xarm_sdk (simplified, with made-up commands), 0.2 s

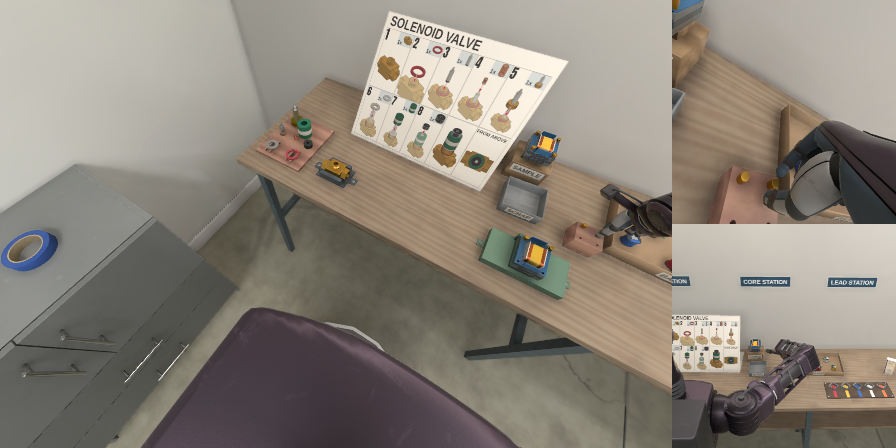R 635 -322 753, 0 0 -100, 90 -43 0, 8, tips 12 25 105, 13 54 105, 6 36 62, -8 34 55, -18 32 50. Base. Camera 108 33 1236, 42 26 -87, 53 -85 0
arm.set_servo_cartesian([634.6, -322.4, 752.6, 180.0, 0.1, 64.7])
arm.set_gripper_position(84)
arm.move_thumb(12.4, 24.5, 104.8)
arm.move_index(13.1, 53.8, 105.3)
arm.move_middle(5.7, 36.3, 61.8)
arm.move_ring(-8.0, 34.1, 55.1)
arm.move_little(-18.2, 32.3, 49.9)
base.move(0.0, 0.0, 0.0)

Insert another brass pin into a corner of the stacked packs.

arm.set_servo_cartesian([634.9, -322.4, 748.6, 179.9, 0.0, 64.7])
arm.set_gripper_position(80)
arm.move_thumb(12.6, 24.6, 104.8)
arm.move_index(13.2, 53.2, 105.1)
arm.move_middle(5.7, 36.3, 61.2)
arm.move_ring(-8.0, 34.4, 55.5)
arm.move_little(-17.9, 32.4, 49.3)
base.move(0.1, 0.0, 0.0)
